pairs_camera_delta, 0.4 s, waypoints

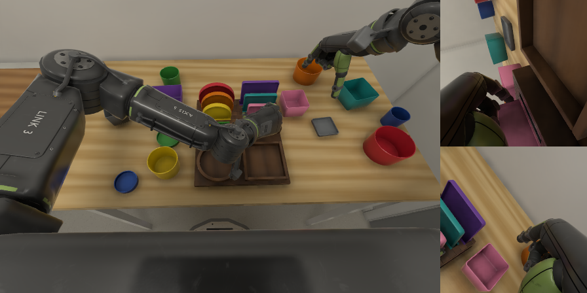R 251 -173 483, 0 49 87, -40 -80 45, 72, tips 15 -12 123, 15 106 124, 6 44 74, -10 41 66, -22 39 59. L 119 -93 567, -2 -51 86, -100 1 -1, 51, tips 15 -2 125, 15 -91 126, 6 -45 62, -10 -43 56, -22 -42 51. Base. Head -1 61. Camera 508, 0 -49 -87

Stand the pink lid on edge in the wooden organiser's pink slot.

R: position x=+0 y=+0 z=+0 grip=+1 thumb thumb_x=+0 thumb_y=+0 thumb_z=+0 index index_x=+0 index_y=+1 index_z=+0 middle middle_x=+0 middle_y=+0 middle_z=+0 ring ring_x=+0 ring_y=+0 ring_z=+0 little little_x=+0 little_y=+0 little_z=+0 | L: position x=+0 y=+0 z=+2 rotation rx=-1.6 ry=+0.2 rz=-0.1 grip=+5 thumb thumb_x=+0 thumb_y=+5 thumb_z=+0 index index_x=+0 index_y=-5 index_z=+0 middle middle_x=+0 middle_y=+0 middle_z=+0 ring ring_x=+0 ring_y=+0 ring_z=+0 little little_x=+1 little_y=+1 little_z=+0 | base forward=+0 left=+0 turn_left=+0.0 | head pan=+0.1 tilt=+0.0
